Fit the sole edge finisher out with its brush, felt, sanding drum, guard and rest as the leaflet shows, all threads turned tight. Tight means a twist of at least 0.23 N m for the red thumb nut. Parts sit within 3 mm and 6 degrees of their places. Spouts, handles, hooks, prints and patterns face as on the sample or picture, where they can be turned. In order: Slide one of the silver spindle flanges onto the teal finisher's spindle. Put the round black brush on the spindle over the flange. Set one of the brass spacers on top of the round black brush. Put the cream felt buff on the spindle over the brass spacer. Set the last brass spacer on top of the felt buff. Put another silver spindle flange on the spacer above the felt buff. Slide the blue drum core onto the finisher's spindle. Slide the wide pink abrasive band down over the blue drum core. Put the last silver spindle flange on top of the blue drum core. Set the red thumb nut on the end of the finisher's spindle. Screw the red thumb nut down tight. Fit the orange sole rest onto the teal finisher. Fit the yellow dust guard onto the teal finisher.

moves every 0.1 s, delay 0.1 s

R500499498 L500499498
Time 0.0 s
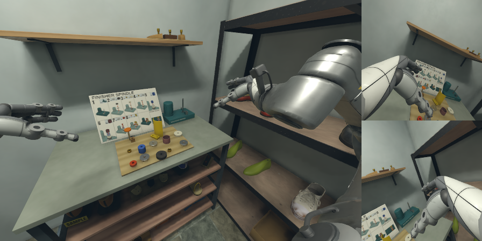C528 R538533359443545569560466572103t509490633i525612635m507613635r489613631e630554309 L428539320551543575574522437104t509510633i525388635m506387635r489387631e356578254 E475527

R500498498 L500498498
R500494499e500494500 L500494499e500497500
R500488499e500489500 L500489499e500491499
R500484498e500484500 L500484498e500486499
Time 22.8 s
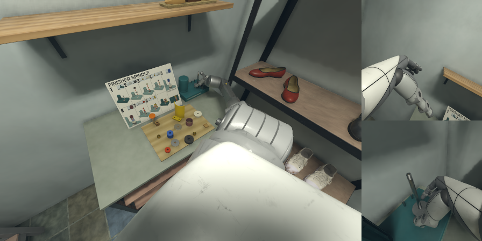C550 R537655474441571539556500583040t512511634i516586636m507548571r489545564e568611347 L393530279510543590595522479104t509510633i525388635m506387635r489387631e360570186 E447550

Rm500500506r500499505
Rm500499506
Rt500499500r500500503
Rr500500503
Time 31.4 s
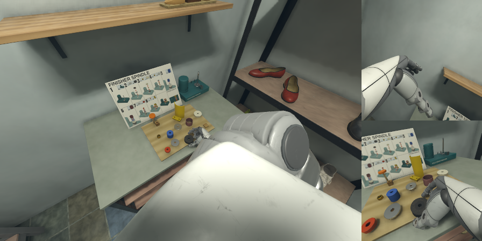C550 R514664348430571505507500600042t512509634i516590636m507547580r489543571e599618252 L392530279510543590595522479104t509510633i525388635m506387635r489387631e360570187 E447550

Rt500502500i500495500
hold
Ri500495500
Rt500501500i500495500
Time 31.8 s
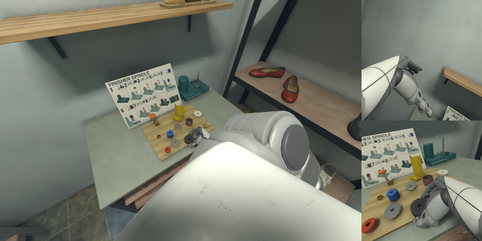C550 R514664348430571505507500600037t512512634i516584636m507547580r489543571e599618252 L392530279510543590595522479104t509510633i525388635m506387635r489387631e360570187 E447550

Rt500501500i500494500
Rt500502500i500494500
Rt500500499i500498500
Rt500505500i500494499m500500499r500500498
Rt500510499i501491498m500500496r500500497
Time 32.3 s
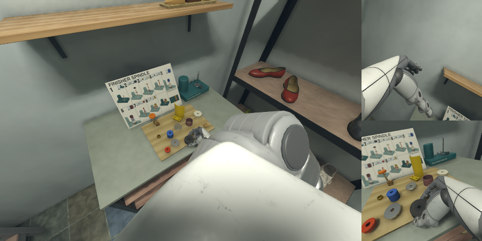C550 R514664348430571505507500600036t512511634i516580636m507547580r489543571e599618252 L392530279510543590595522479104t509510633i525388635m506387635r489387631e360570187 E447550

Rt500511500i501490498r500500497
Rt501514499i501488498m500500496r500500497
Rt501514499m500500497r500500497
Rt501513499m500500497r500500497
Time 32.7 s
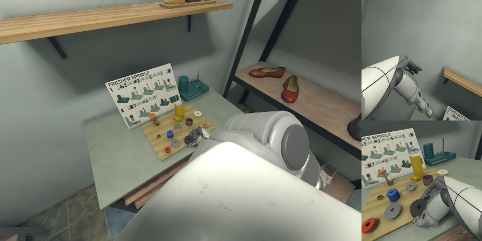C550 R514664348430571505507500600034t512512634i516579635m507547575r489543567e599618252 L392530279510543590595522479104t509510633i525388635m506387635r489387631e360570187 E447550

Rt500513499m500500497r500501497
Rt501513499m500500497r500501497
R501498500t501513499m500500497r500501497
R501490501t500513499m500500497r500501497
R502481504t500513499m500501497
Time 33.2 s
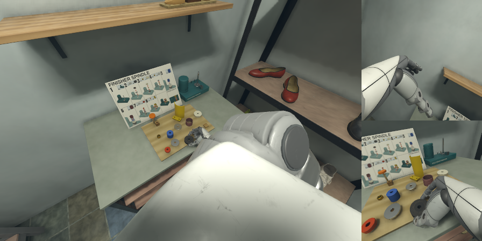C550 R514663349430571505507500600034t512513634i516579635m507547571r489544563e599618252 L392530279510543590595522479104t509510633i525388635m506387635r489387631e360570187 E447550

R504477516500502500500t500513499r500501498
R506477530500504500500t500513499m500501499r500502499e491514517
R507480541500506500500t500513499m500501499e489517527
R508484546500506500500t500513499e491516534
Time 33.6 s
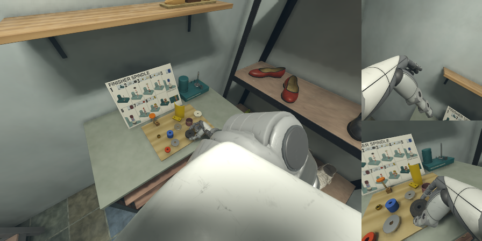C550 R515654358430571508511500599034t512513634i516579635m507548568r489546560e597622260 L392530279510543590595522479104t509510633i525388635m506387635r489387631e360570187 E447550

R509485548500506500500t500513499
R510485547501506500500t500513499
R510485547501507500500t500513499
R509486547500507499500t500513499
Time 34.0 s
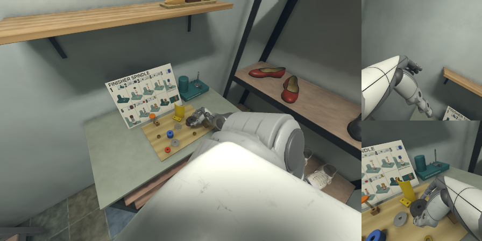C550 R520647379430570514520500598035t512513634i516579635m507549567r489547560e595626276 L392530279510543590595522479104t509510633i525388635m506387635r489387631e360570187 E447550

R509485547500507499500t500513499e490507540
R509485547501507500500t500513499e489505539
R509485547501507500500t500513499e490502540
R509485547501506499500t500513499e490499541
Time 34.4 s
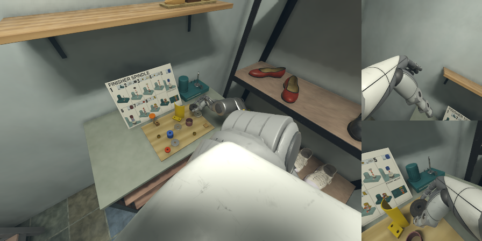C550 R524641400432570520529500596035t512513634i516579635m507549567r489547560e592627294 L392530279510543590595522479104t509510633i525388635m506387635r489387631e360570187 E447550

R509484547501506499500t500513499e489497541
R508484547501507500500t500513499e488495540
R508485547500507500500t500513499e487493539
R509485547500507499500t500513499e487491539
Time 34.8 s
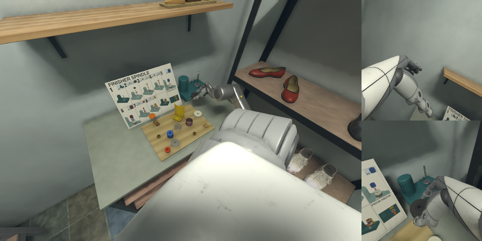C550 R528635422434570527538500593035t512513634i516579635m507549567r489547560e588625312 L393530279510543590595522479104t509510633i525388635m506387635r489387631e360570187 E447550

R509485546501507499500t500513499e486490538
R509485546501507499500t500513499e485488538
R508484546501506500500t500513499i502488498e484486538
R508484547501506500500t500513499e483484538
